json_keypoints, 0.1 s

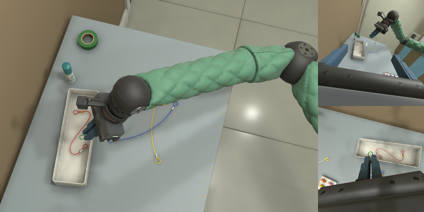R 868 -347 1030, 49 30 -82, 52 -86 -1, 5. L 893 10 1097, -1 -100 -7, -99 0 14, 110. Camera 600 14 2251, 9 -37 -93, -97 -26 1
{"right": {"points": [809.7, -383.1, 1128.4, 861.6, -336.2, 1030.1, 874.6, -357.8, 1029.9]}, "left": {"points": [894.6, 129.4, 1105.9, 828.7, 9.9, 1106.2, 957.4, 9.5, 1088.4]}}

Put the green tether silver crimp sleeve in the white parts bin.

{"right": {"points": [828.4, -386.5, 1127.8, 874.1, -333.1, 1030.1, 887.1, -348.6, 1029.8]}, "left": {"points": [894.5, 129.5, 1105.9, 828.5, 10.0, 1106.2, 957.3, 9.6, 1088.6]}}
